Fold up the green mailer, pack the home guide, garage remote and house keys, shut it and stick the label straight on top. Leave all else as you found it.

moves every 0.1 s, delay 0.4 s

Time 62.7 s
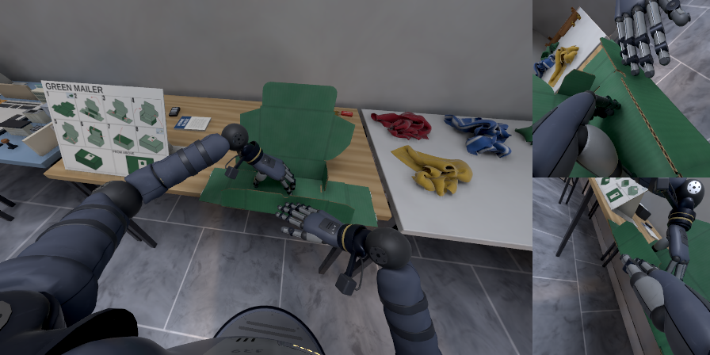C549 R528628309485598515429479567030t556604574i527644597m505654601r484645597l462622587e578632229 L506626350505600506402503521096t512513622i521394624m503396625r488393621l472396602e417589312 E508549

Rr494496505l501498505 Lt503495502m503503502
Rm498498502r493496505l501498504 Lt504495502
Rr492495506l501497504 Lm503501501
Rr492494507 Lt504495501
Rr491494507l501497503 Lt505496501m503500501
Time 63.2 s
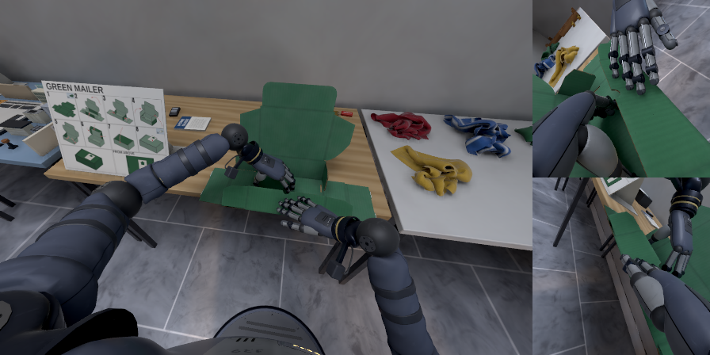C548 R529631314489598514430482569030t556604574i527644597m505654601r488648593l459625581e577632232 L506626351505600506402503521096t512512622i521394624m504396626r488393621l472396602e417589313 E508549

Rm498499501r490494507 Lm503500501
Rr490493507l501498503 Lt506496501m503499500
Rm498499501r489494506l500498503
Rr488494506 Lt507496501m503499500
Rm499499501r488492508 Lm503499500
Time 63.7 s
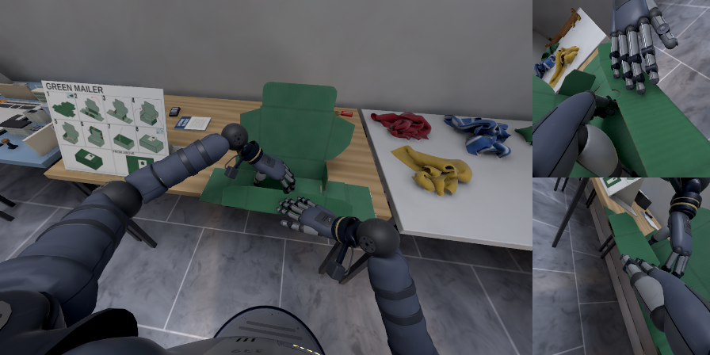C548 R528631314489598515430481569029t556604574i527644597m505653602r487647595l460623584e577632232 L506626351505600507402503522096t513511622i521394624m504396626r488393621l472396602e417589313 E508549

Rr488492508l500499501 Lm502498501
Rr487491508 Lt508497501
Rm500499501r486491508 Lm502498501
hold
Rm501501499r486490509 Lt509497501
Rr486490509 Lm502497500
hold
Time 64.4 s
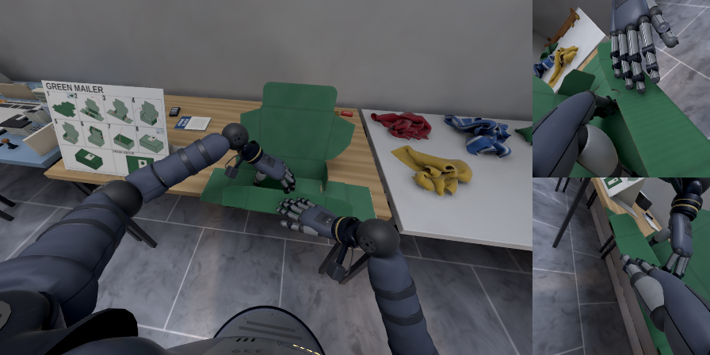C549 R528631314488598515429481568029t556604574i527644597m503652603r485646596l460622586e577632232 L506626351504600507403503522096t513511622i521394624m505395626r488393621l472396602e418589313 E508549

Rr486489509 Lt510497501m502496500
Rr486489510
Rr485488510l501500500 Lm501496500
Rl500500499 Lt510497501m501496500
Rl500501499 Lt510497501
Rr486488510
hold
Rr486488510 Lm501497500
Rr486487511
hold
Lt505496501
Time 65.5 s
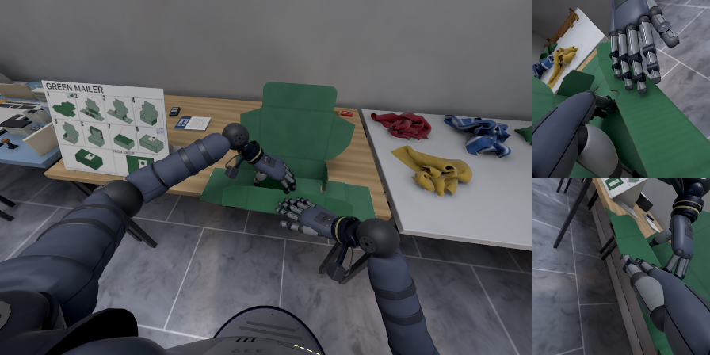C548 R528631314488598515429481567029t556604574i527644597m504653602r483646596l460623585e577632232 L507626351504600507403502523096t516512622i521394624m504393625r488393621l472396602e418589313 E508549

Rr486487511 Lm501498500
Lt503496501
hold
Lt502496501
Rr486486511 Lt501496501m501498501
hold
Lt500496501
Lt499496500
Rr487487511 Lm501499500
hold
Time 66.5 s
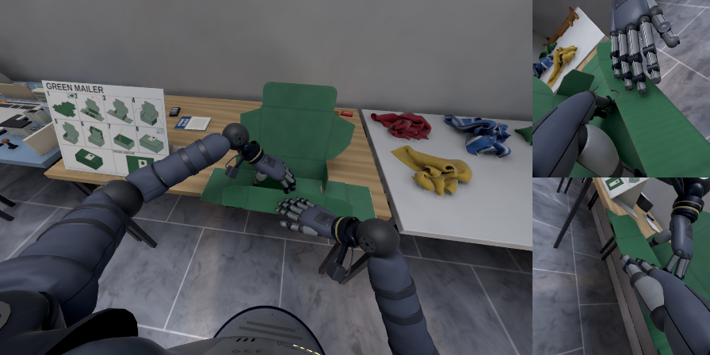C548 R528631314488598515428481567029t556604574i527644597m504653602r482645597l460623585e578632232 L506626351504600506402502522096t519512623i521394624m504393625r488393621l472396602e418589313 E508549

Lt501496501
Rr488487511 Lt500496501
Lt499496501m502500501
Lm502500501
hold
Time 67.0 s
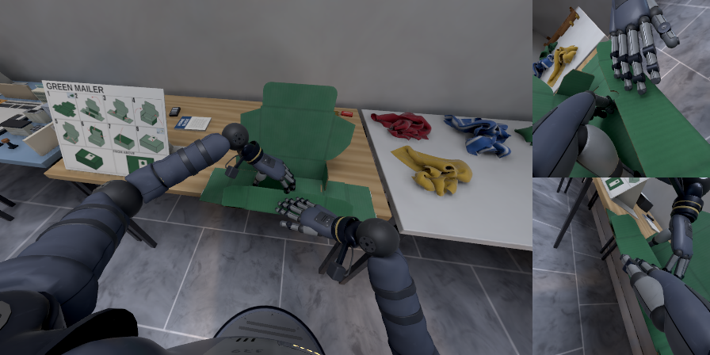C548 R528631314488598515428481567029t556604574i527644597m504653602r481645597l460623585e578632232 L506626351503600506402502522096t518511622i521394624m503392625r488393621l472396602e418589313 E508549

Lm502500501
Lt498495501m502501501
hold
Rr489487510
Lt497495501
hold
Rr489487511
Rr489486512 Lt497495501m502502501
hold
Lt496495501m503502501
Rr490487512
hold
Lt495495501
Rr490487511
Rr490488510
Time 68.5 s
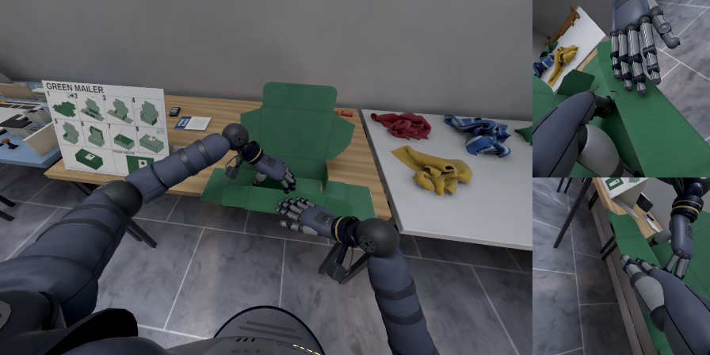C548 R528631314488598515428481567029t556604574i527644597m504653602r482645597l460623585e578632232 L506626350504600506402502521096t518512622i521394624m504393625r488393621l472396602e418589313 E508549

hold
Rr490487511 Lt494494501
Lm503502500
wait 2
Lt494494501
Lm502503501
Lt493494501m502503502
hold
Lm501503502
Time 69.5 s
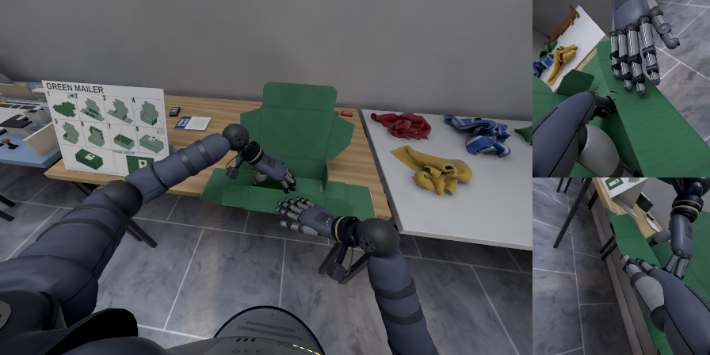C548 R528631314489598515429481567029t556604574i527644597m504653602r482645597l460623585e577632232 L507626350503600506402502521096t517512622i521394624m505393624r488393621l472396602e418589313 E508549

R504510506
R506510509494503498500 Lt493494500
R507511512494502498500r490487511
R507514512
R505516510
R504516507493503498500 Lt497495501
Lt498495501m502504501
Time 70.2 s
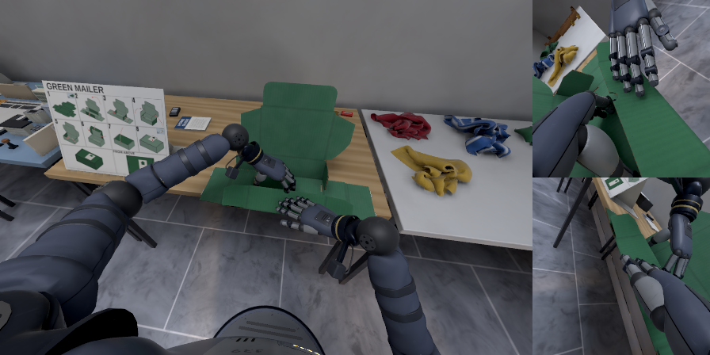C548 R528631315489598515428481567029t556604574i527644597m504653602r482645598l460623585e578632233 L506626350504600506402502521096t514511622i521394624m504393625r488393621l472396602e417589313 E508549

Lt499495501
Rr489487511 Lt500495501m502504501
Lt501495501
hold
Lt502495502
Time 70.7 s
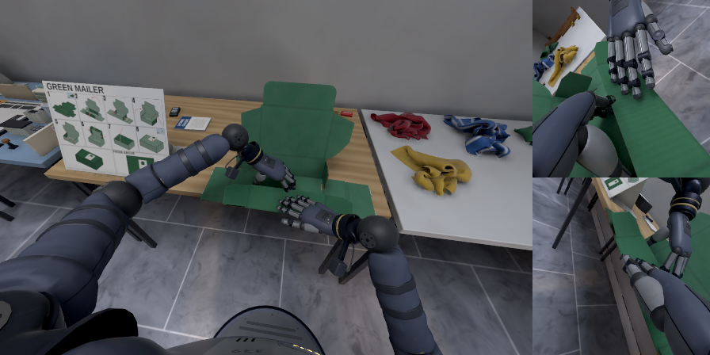C548 R529632317488598517428479566029t556604574i527644597m504653602r483645597l460623585e578631233 L506626350504600506402503521096t512512622i521394624m504393625r488393621l472396602e417589313 E508549

Lm501504502
Lt503495502
hold
Lt504495501
Rr488487511 Lt504496501
Lt505496501
Lt505497501
hold
Lt506497501
hold
Lm500503501
Lt506497501
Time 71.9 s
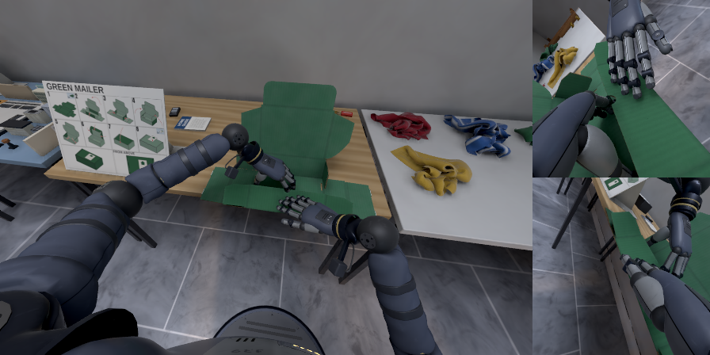C548 R529632317488598517428479566029t556604574i527644597m504653602r483645597l460623585e578631233 L507626351504600506403503522096t513512622i521394624m504394626r488393621l472396602e417589313 E508549

Lt507497501
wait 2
Rr487486511 Lt508496501m500503500
hold
Lm500502500
Rr488486512 Lt508497501
Lt509497501
hold
Rr487486512 Lm501502502
hold
Rr487485513
Lt507497500
hold
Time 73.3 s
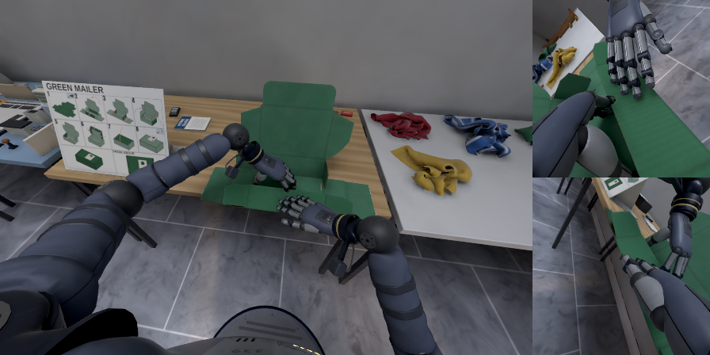C548 R529632317488598517428479566029t556604574i527644597m504653602r483645597l460623585e578631233 L507626351504600506403502523096t514512622i521394624m504394625r488393621l472396602e418589313 E508549

hold
Lt504496501
Lt503497501
hold
Rr488486512 Lt506497501
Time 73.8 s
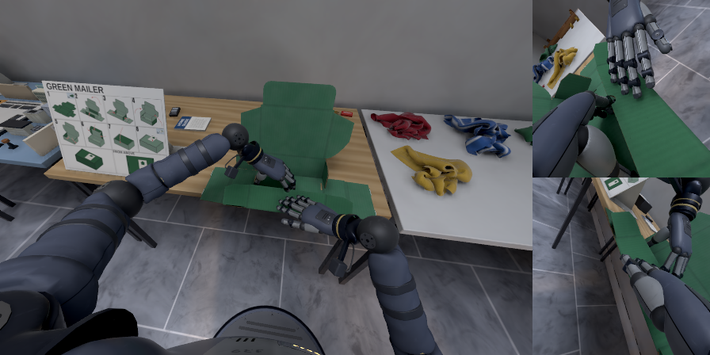C548 R529632317488598517428479566029t556604574i527644597m504653602r482645598l460623585e578631233 L507626351505600506403503523096t514511622i521394624m504394625r488393621l472396602e418589313 E508549

Lt505496501
R503508504r488486511
R503496499492502499500
R502488493495501501500
R502494487500499505500r491489508e500500485
R499504481503496507500r494492505e500500466
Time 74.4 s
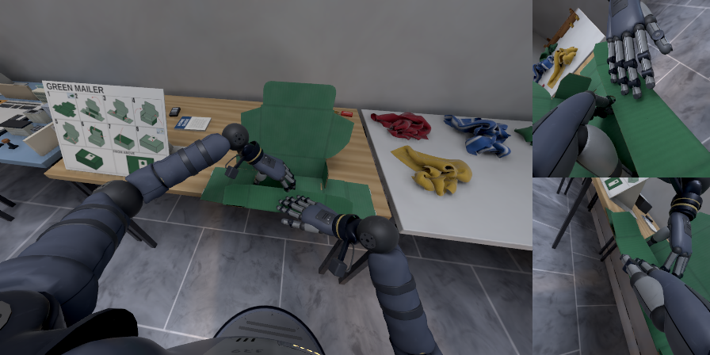C548 R529632317488598517428479566029t556604574i527644597m504653602r482645598l460623585e578631233 L507626351504600506403503522096t514512622i521394624m504394625r488393621l472396602e418589313 E508549

R497511474504496507500r498497502 Lm499502501
R501511473502497505500r501499501
R519501480499498501500r504506497
R537491489497498498500r508509494
R545487493496497496500r507510492e535487502 L499514500m499502501
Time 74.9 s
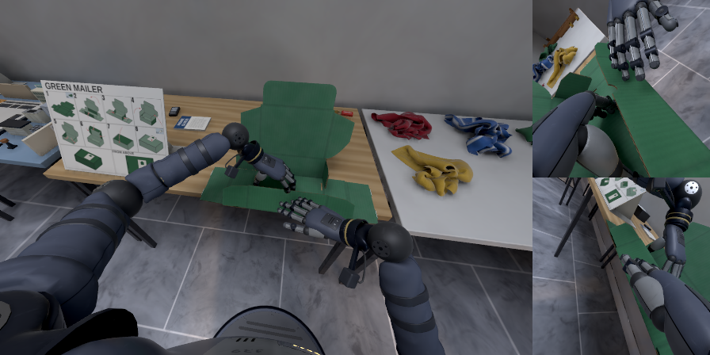C549 R529628310481596518427473562029t556604574i527644597m504653602r471632607l460623585e579631226 L506626350504600506403503523096t515512622i521394624m505393625r488393621l472396602e417589313 E508549

R545486494496497496500r508508493e533486503
R545486494496497496500r505506494e532484501 Lt504496501
R545486494496497495500e531482500
R545486493496497495500e529481499
R540488494497497496500e524484499
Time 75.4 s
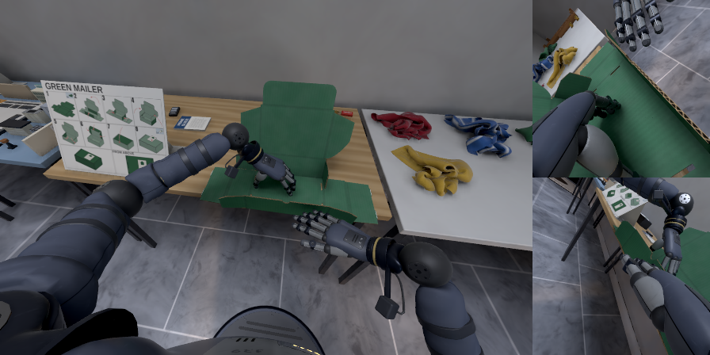C549 R541626300479596517424473559029t556604574i527644597m504653602r477639603l460623585e591626215 L506626350504600506403503523096t515512622i521394624m505394625r488393621l472396602e417589313 E508549

R523494498e513491499
R507499501 Lm498502501
hold
hold
R500502502499500500500
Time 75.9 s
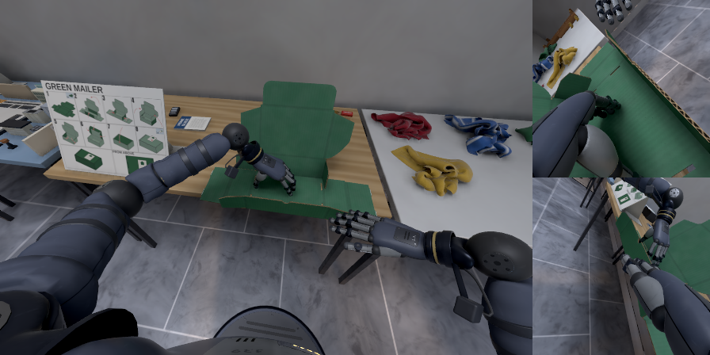C549 R564619295485598511419481555029t556604574i527644597m504653602r482645597l460623585e606617214 L507626350504600506403503523096t515512622i521394624m504394625r488393621l472396602e418589313 E508549

hold
R500501502
Lm499501501
hold
hold
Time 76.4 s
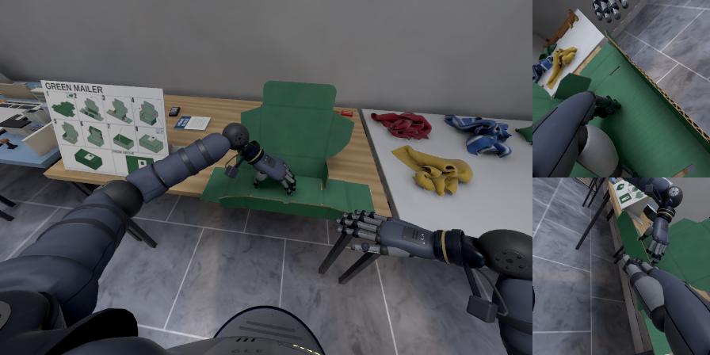C549 R566618295486598510418482555029t556604574i527644597m504653602r482645597l460623585e607616214 L507626350504600506403503523096t515512622i521394624m504394625r488393621l472396602e418589313 E508549

hold
hold
hold
hold
hold
hold
hold
hold
hold
hold
Lm498500501
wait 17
Lm499499501
hold
hold
hold
hold
hold
hold
hold
hold
hold
hold
Rt507495503i499497504m500499502
Rt521473516i497487513m500490509r501496504l500499501
Rt518443535i496476520m500476517r503488512l503495506 Lm498499500
Rt489418545i496469522m500465518r504474519l506493509
Rt443408535i497478514m500467513r504475517l509487512
Rt446436518i498484508m500476507r503474513l509486512
Rt461465501
Rt486486497l503496503
